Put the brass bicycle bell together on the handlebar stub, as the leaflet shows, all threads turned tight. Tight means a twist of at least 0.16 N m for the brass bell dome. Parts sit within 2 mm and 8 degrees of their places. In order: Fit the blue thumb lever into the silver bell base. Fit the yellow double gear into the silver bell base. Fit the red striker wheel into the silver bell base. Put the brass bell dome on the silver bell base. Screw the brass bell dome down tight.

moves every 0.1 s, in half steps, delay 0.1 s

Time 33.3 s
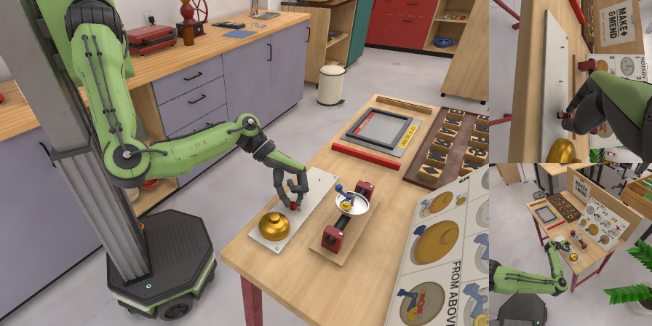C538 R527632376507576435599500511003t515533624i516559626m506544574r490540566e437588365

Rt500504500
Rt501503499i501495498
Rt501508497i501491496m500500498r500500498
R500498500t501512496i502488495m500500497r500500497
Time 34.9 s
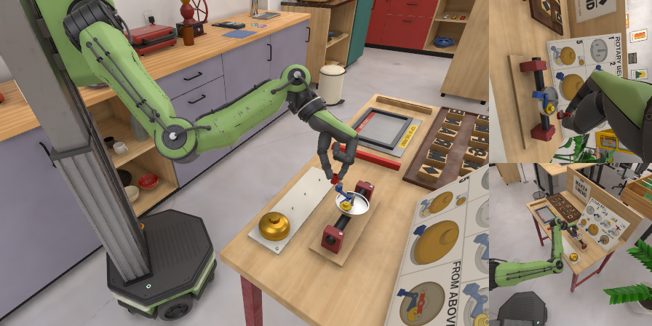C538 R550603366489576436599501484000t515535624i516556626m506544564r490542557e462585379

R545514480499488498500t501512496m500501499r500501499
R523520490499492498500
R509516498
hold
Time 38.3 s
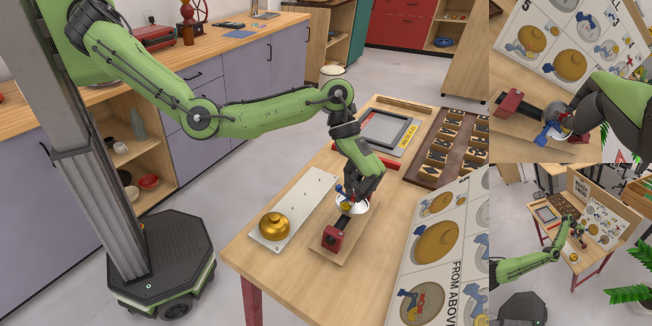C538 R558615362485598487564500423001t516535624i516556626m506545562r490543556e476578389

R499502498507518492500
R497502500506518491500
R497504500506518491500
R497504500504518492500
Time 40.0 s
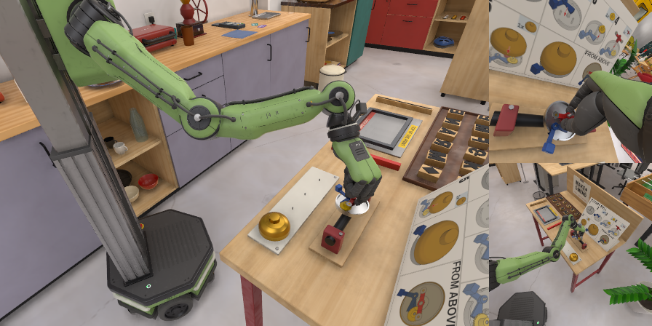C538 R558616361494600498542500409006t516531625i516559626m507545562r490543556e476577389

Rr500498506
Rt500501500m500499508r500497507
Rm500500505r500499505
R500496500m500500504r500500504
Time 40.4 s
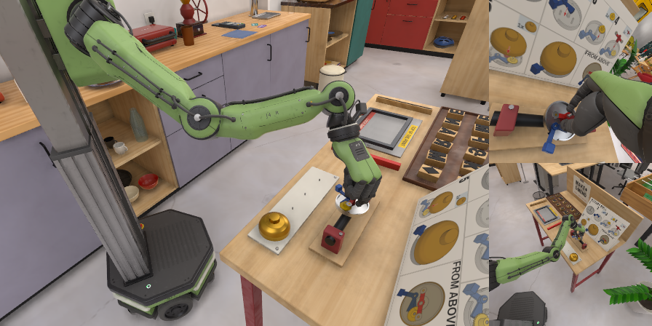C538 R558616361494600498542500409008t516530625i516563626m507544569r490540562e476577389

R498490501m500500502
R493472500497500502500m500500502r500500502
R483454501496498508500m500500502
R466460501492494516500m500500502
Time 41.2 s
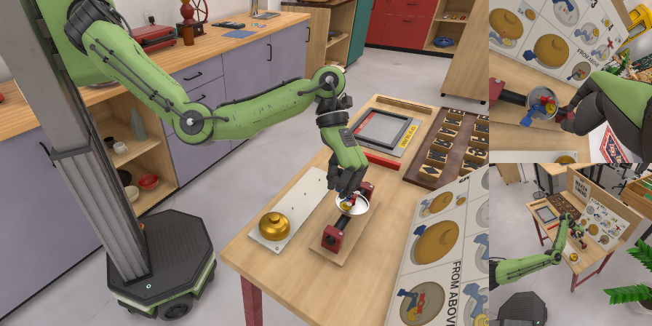C538 R546609361477596487550500414007t516531625i516563626m507544574r490540566e473579385

R436518501482478526500
R436520501482478526500
R434522503483478523500
R433524501481476522500
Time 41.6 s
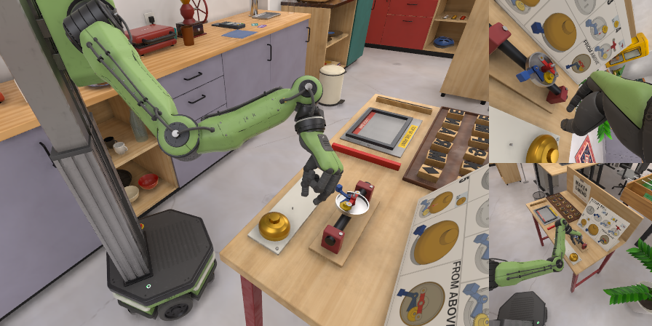C538 R532613361463588470563500422007t516531625i516563626m507544575r490540566e464583379

R434524503481476522500
R438524502483476518500
R448520502485478514500
R461516502488480511500
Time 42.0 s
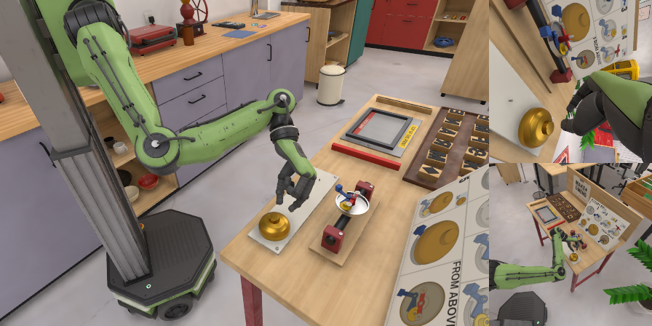C538 R519618360459578452576500435007t516531625i516563626m507544575r490540566e453586372

R472512503493484508500
R484506502495490504500
hold
hold
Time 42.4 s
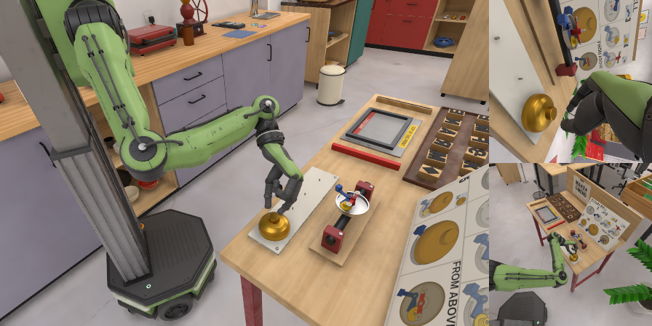C538 R514619360461573444582500443007t516531625i516563626m507544575r490540566e446586368

hold
hold
R500512503500492500500t499495500i499505500
R499522506500484500500t499491500i499509500
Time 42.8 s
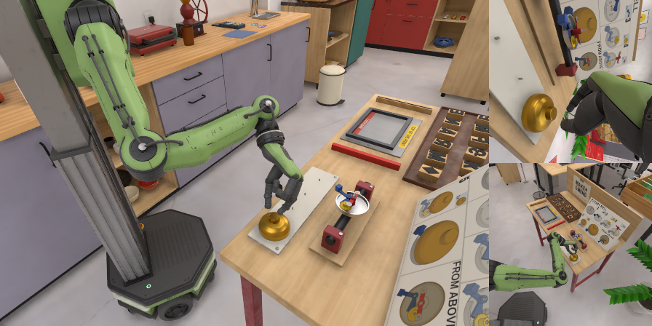C538 R514619360461573444582500443007t516531625i516563626m507544575r490540566e446586368

R498530504500478500500
R500530503500478500500t500495500
R500526503500480500500
R500520503500486500500
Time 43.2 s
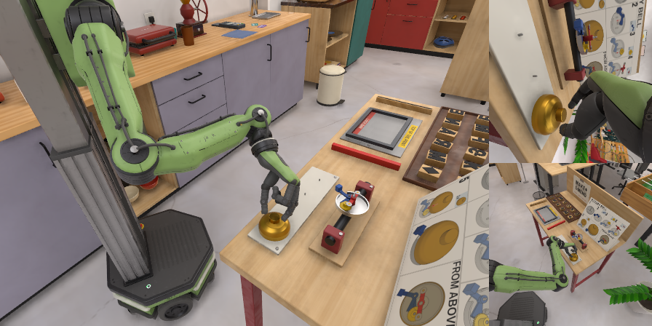C538 R514625361469573439589500454020t515522625i515571626m507544575r490540566e442586365

hold
R500504503500498500500
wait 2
Rt500505500i500493500
Rt500506500
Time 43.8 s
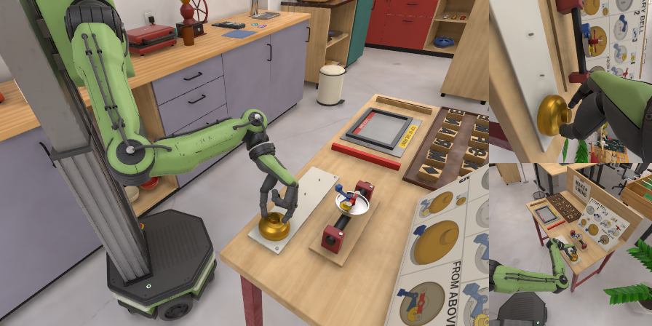C538 R514627361473573438592500460021t515522625i515572626m507544575r490540566e440585364

Rt500506500i500492499
Rt500505500i501492499
Rt500502500i500497500
Rt501506498i501493498m500500499r500500499
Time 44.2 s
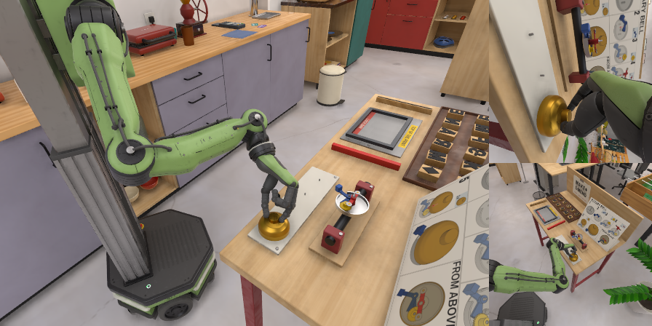C538 R514627361473573438592500460012t515527625i515564626m507544575r490540566e440585364

Rt501513496i502487496m500500497r500500497
Rt502518494i503482493
R500498500i503483494m500500497r500500497
R502488499500508500500i503483494m500500497r500500497
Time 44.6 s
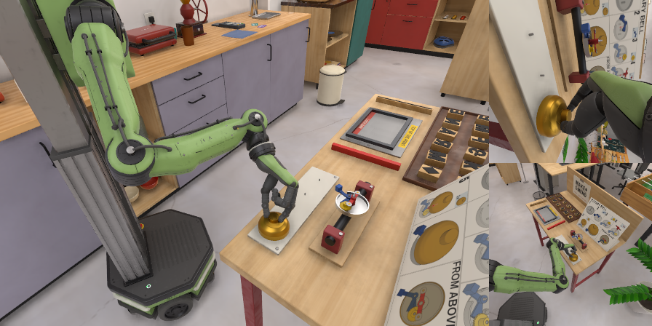C538 R514627361473573438592500460010t515528624i515563625m507544572r490540564e440585364

R504476499500516500500t501518495m500500497
R511454502500522500500m500500497r500500497
R520434500500522500500
R538420501500510500500t502518495m500500497r500501497
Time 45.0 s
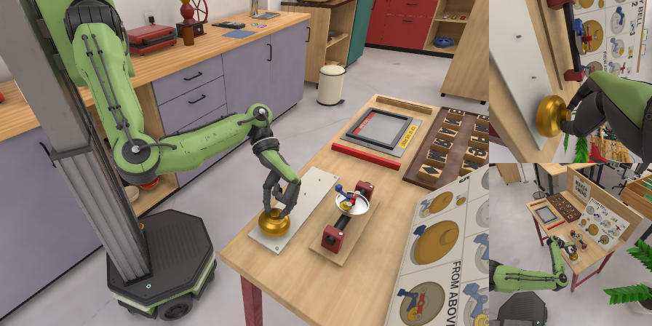C538 R515623361467573441588500452010t515528624i516562625m507544569r490540560e444586366

R555418503500494500500
R564418504500482500500m500500497r500501498
R568422503500476500500
R574442504500470500500m500500497r500501499
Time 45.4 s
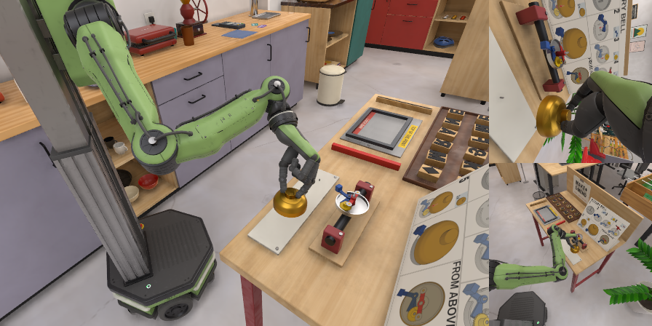C538 R523609361466574441587501450010t515528624i516562625m507544566r490541558e454583370

R580466507500464500500
R585486506499462498500
R588496506499464498500
R582500505499468498500
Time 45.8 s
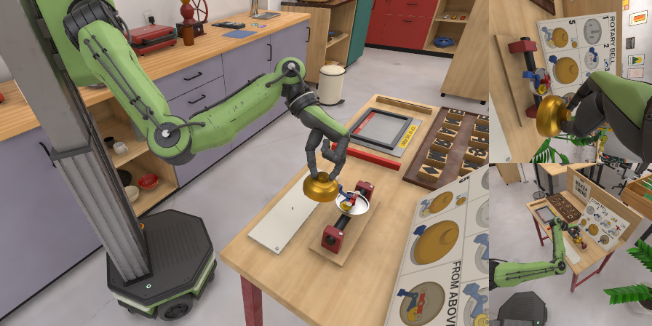C538 R542598362481573435596501474010t515528624i516562625m507544563r490542557e461581375

R573506507499472498500
R550514507499480498500
R529522505500488500500
R511516502
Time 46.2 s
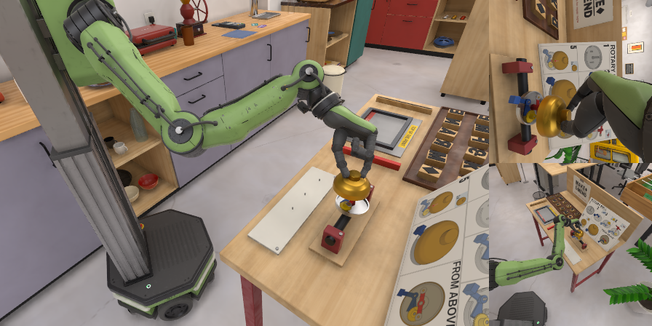C538 R557599363494573432600501493010t515528624i516562625m507544563r490542557e467582381

hold
R500500503500498497500
hold
hold
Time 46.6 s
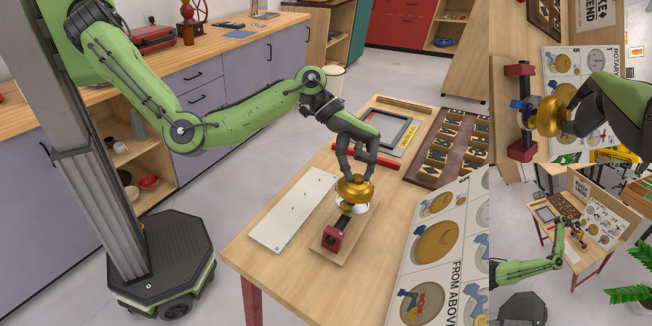C538 R558601363496573432600501495010t515528624i516562625m507544563r490542557e467583381

R499504498t503518495m500501500r500501499
R500512497
R500520500500498500500
R498526501500496500500
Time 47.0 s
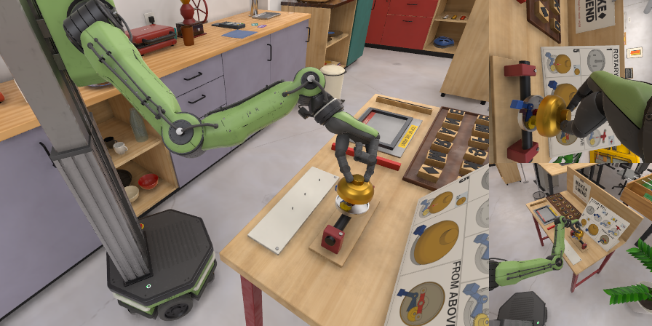C538 R558602363497573432600500495010t516528624i516562625m507545563r490543556e466583381

R498526501
R500520500500498500500
R500514500500498500500
R500510500
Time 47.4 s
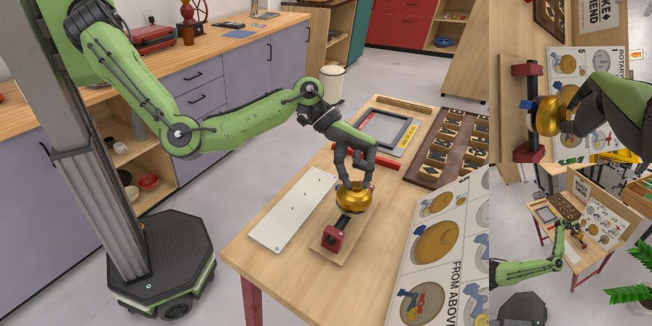C538 R558607363498573432600500498010t516528624i516562625m507545563r490543556e465584381

R501506502500498500500
R501504502
R501504502
R500504500
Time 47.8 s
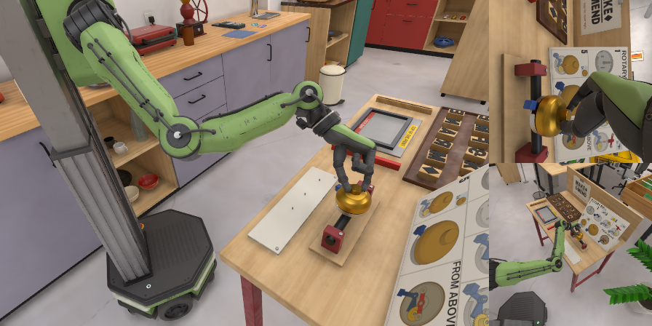C538 R559609363499573432600500499010t516528624i516562625m507545563r490543556e464585381

R500504500
hold
hold
R500500500
hold
hold
hold
R500500500
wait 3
Rt502513497i501488497
Rt500504499i500497499
Rt500499500i500501500
Rt500498500i500502500
Rt500497500i500503500
Rt500496500i500505500
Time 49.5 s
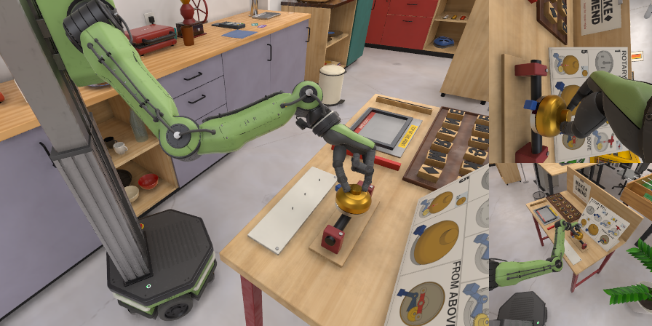C538 R558609363499573432600500499014t515526624i516565626m507545563r490543556e464585381

Rt500496500i500505500m500499505r500498505
Rt500498500m500498507r500499505
Rm499498508r500499505
Rt500501500m499500506r500499505
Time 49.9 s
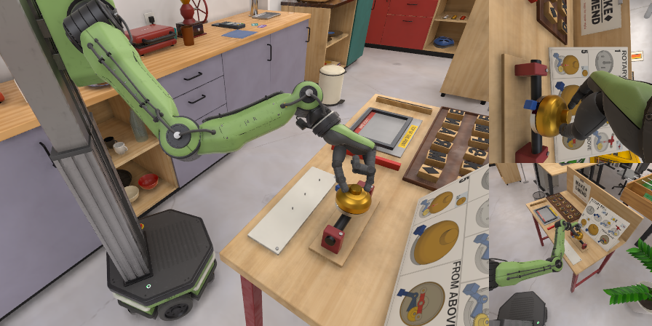C538 R558609363499573432600500499019t515522624i516570626m507543568r490542560e464585381

R500496500500502500500m500500504r500499505
R498482501503508500500m500500502r500499504
R496470501507516500500m500500502
R493474500514524499500i499500500
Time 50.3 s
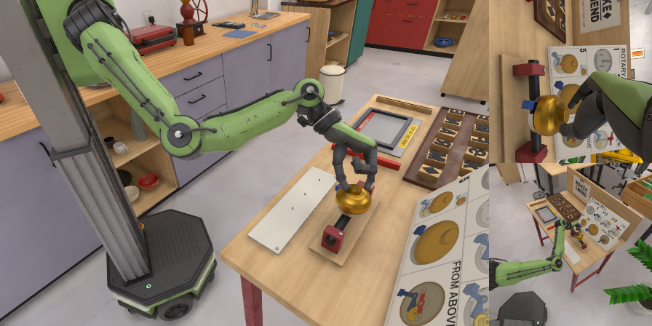C538 R558607363497574433600500495018t515523624i516570626m506543573r490541565e465585381

R489486498518530497500
R489496498519532495500
R488498497519534495500
R486498498519534495500
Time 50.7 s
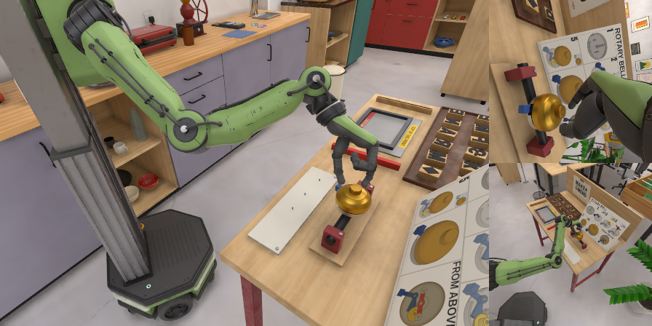C538 R556605363486582445597500474018t515523624i515571626m506543574r490541566e469582383

R486498498516534495500
R486498498515534493500
R488498497514534492500
R486500498514534492500
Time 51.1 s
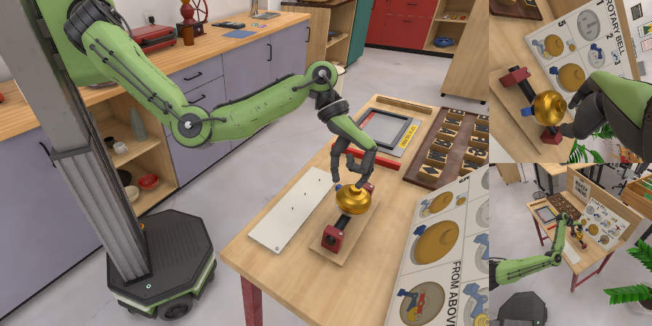C538 R553604363478589460587500452018t515523624i515571626m506543574r490541566e471580385

R486500498513534490500
R487498500513536490500
R488498497510534490500
R489500498508530491500
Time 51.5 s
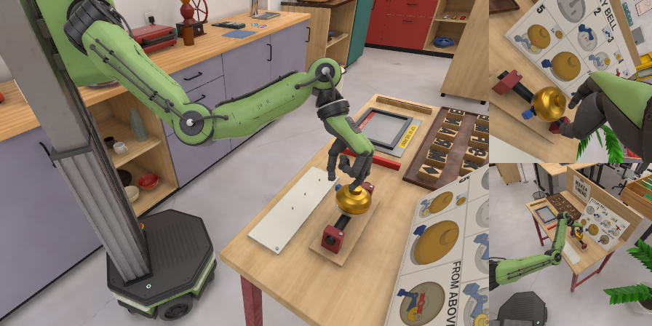C538 R550604364476594475573500431018t515523624i515571626m506543574r490541566e473579385

R492500499505522494500
R494498499503512498500
R497500500502504499500
R500500500
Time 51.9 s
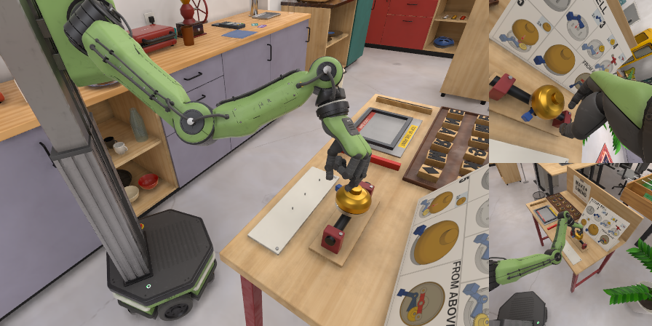C538 R549605364477595482563500422018t515523624i515571626m506543574r490541566e473578385

R500500500500500500500
Ri500501500
Rt517509500i500514500m500500505r500499502
Rt541526491i500538495m498514535r499500519
Rt550546476i504558482m496560551r496529550
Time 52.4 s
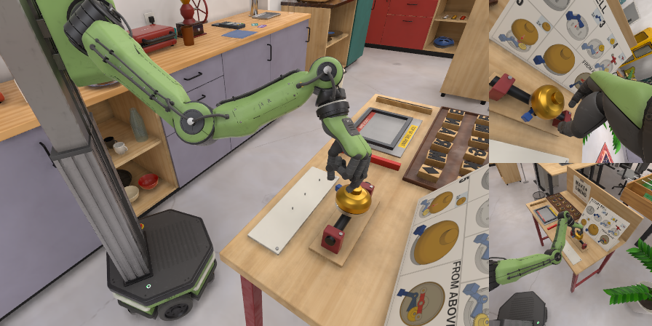C538 R549605363477596482563500422018t525527625i515579626m506543578r490540567e473578385

Rt534558461i510554475m498604523r493582544
Rt503557457i509531481m500591496r493601512
Rt488538470i508512490r496576481
Rt492516486i503502498
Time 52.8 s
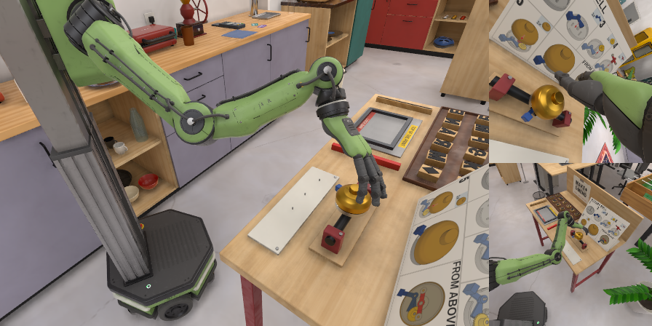C538 R549605363477596482563500422032t568593582i524638603m504643612r483628613e473578385

Rt494502500i498492507m500492506r500503496
Rt496486510i491462524m499451518r501474515
Rt487471514i492428525m501409497r504425511
Rt477458508i495423514m502412466r507405474
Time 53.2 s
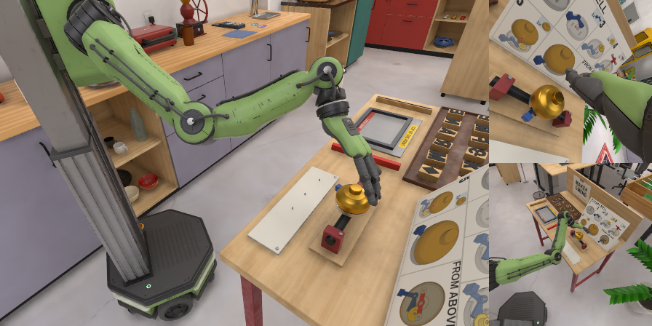C538 R549605363477596482563500422007t556595583i519618619m503616624r483626614e473578385

Rt469458497i499450501m502448451r506431447
Rt476469492i500480497
Rt486485496i500495499
Rt496496497i500497499m500499495r500500495
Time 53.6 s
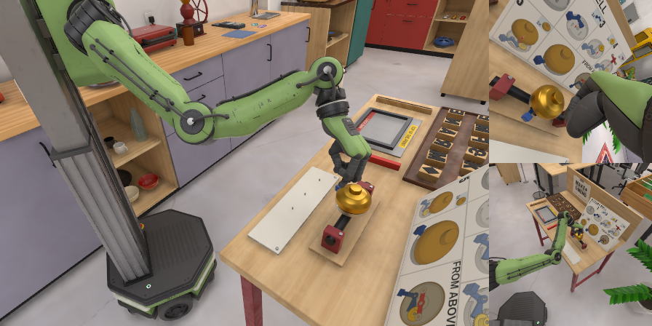C538 R549605363477596482563500422000t525548582i516554626m506544577r490540569e473578385

R498504501498498501500t497497499i501495499
R492522503495488506500i501495499
R493538508492478509500
R521538527498476501500
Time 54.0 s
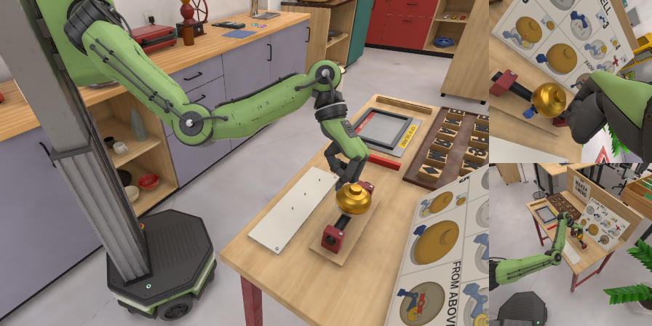C538 R548607364475594478567500426000t521545581i517549625m506543574r490540566e472579385

R555528539508476491500
R577512532512480489500
R580508507510482490500i499503501
R567506472506488495500
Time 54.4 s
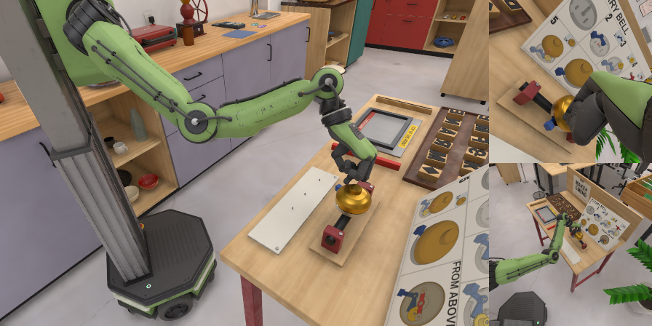C538 R559611370483596479578500437000t521543580i518542623m506543574r490540566e474581390

R539508445i499504502
R501508432497506502500i499505502
R463508432494514505500i499506502
R434510450490520510500i499505502
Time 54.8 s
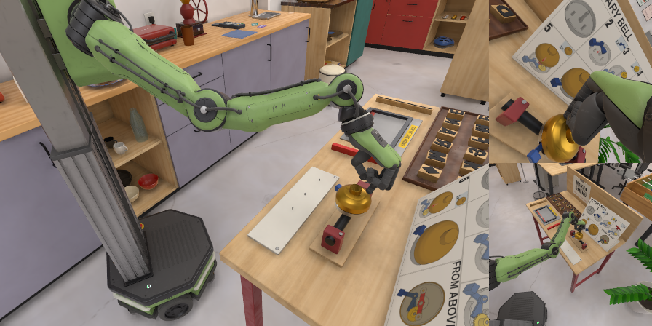C538 R565611360485597479579499439000t521544581i517549625m506543574r490540566e480574392

R421512475488522511500
R426514511490516510500
R445510540493508508500i500501500
R478508560501500502500i500501500
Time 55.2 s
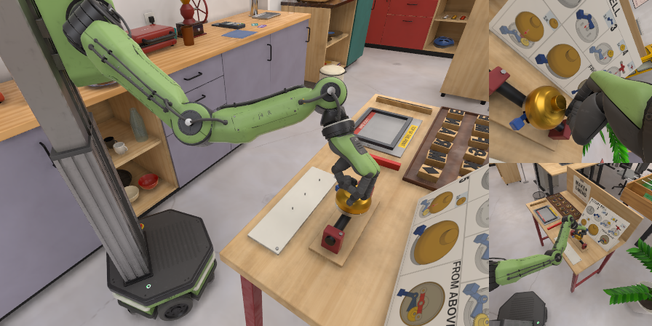C538 R551612357477594475571499430000t521544581i516553626m506543574r490540566e473578385

R511506564508492497500i500499500
R552506561512484493500i500498500
R579506540511480491500i500501501
R583506507510482493500i499503501
